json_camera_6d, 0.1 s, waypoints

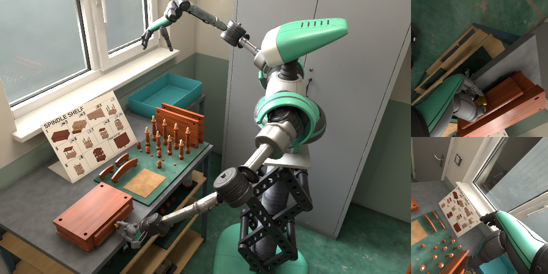R -206 -384 1497, -3 82 56, -99 -10 10, 96, tips 15 -12 123, 21 106 124, 4 106 125, -13 107 122, -28 104 102. L -333 350 1346, -86 -25 44, -3 -84 -54, 8, tips 12 -30 124, 19 -63 126, 6 -45 79, -10 -40 70, -21 -39 62. Base. Camera 1112, 3 -82 -57
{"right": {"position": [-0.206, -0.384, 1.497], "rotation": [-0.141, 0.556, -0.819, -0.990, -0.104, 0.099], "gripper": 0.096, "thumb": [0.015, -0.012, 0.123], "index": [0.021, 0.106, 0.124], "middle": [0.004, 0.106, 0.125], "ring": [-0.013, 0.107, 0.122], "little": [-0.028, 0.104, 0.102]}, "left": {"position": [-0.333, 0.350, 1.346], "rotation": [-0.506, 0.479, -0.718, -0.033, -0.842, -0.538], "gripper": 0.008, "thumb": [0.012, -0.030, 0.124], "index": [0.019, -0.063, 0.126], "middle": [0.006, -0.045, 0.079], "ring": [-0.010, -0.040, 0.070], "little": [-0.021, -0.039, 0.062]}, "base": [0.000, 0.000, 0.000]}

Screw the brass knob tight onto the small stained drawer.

{"right": {"position": [-0.205, -0.384, 1.498], "rotation": [-0.142, 0.559, -0.817, -0.989, -0.105, 0.100], "gripper": 0.096, "thumb": [0.015, -0.012, 0.123], "index": [0.021, 0.106, 0.124], "middle": [0.004, 0.106, 0.125], "ring": [-0.013, 0.107, 0.122], "little": [-0.028, 0.104, 0.102]}, "left": {"position": [-0.333, 0.350, 1.347], "rotation": [-0.506, 0.485, -0.713, -0.040, -0.839, -0.543], "gripper": 0.000, "thumb": [0.010, -0.047, 0.121], "index": [0.022, -0.047, 0.122], "middle": [0.006, -0.045, 0.079], "ring": [-0.010, -0.040, 0.070], "little": [-0.020, -0.039, 0.061]}, "base": [0.000, 0.000, 0.000]}
